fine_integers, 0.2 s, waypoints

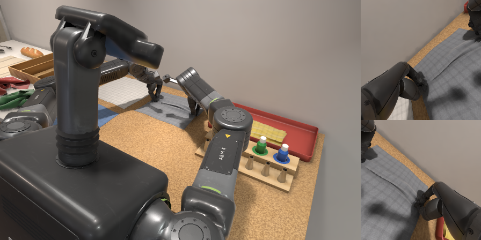R 693 107 815, 1 0 -100, 100 7 1, 0, tips 14 40 122, 23 42 123, 8 51 123, -10 41 57, -21 41 52. L 695 314 814, 0 0 -100, -100 8 0, 0, tips 17 -37 123, 24 -43 123, 6 -45 123, -10 -41 57, -22 -41 51. Base. Camera -100 -305 1380, 71 43 -56, 54 -84 3
69306,10667,81530,21378,22948,45,0,1418,4033,12191,2300,4211,12274,818,5116,12278,-962,4086,5707,-2142,4057,5176,69477,31382,81445,-21329,23021,-27,0,1690,-3741,12325,2401,-4329,12323,586,-4499,12324,-974,-4128,5677,-2177,-4134,5131,0,0,0

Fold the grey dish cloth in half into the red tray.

69310,10611,81200,21404,22960,6,0,1818,6433,11091,1793,3285,11759,548,3996,11739,-985,4312,5580,-2126,4126,5109,69465,31340,81238,-21344,23040,-5,0,1927,-6468,11044,1832,-3355,11848,412,-3320,11604,-1018,-4357,5537,-2160,-4176,5079,3,-7,-3
